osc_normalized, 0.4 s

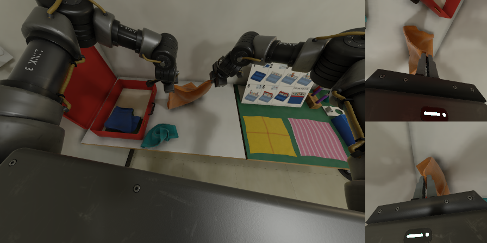R 700 -58 1040, 53 19 -83, -78 -27 -56, 6. L 618 171 1040, 54 13 -83, 79 24 56, 4. Base. Head 10 58. Camera 118 12 1504, 52 9 -85, 17 -98 0

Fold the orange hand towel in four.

[0.004, 0.047, -0.002, -0.013, 0.000, 0.014, 0.86, -0.008, 0.042, -0.001, -0.001, 0.005, 0.014, 0.96, 0.000, 0.000, 0.000, 0.000, 0.000]
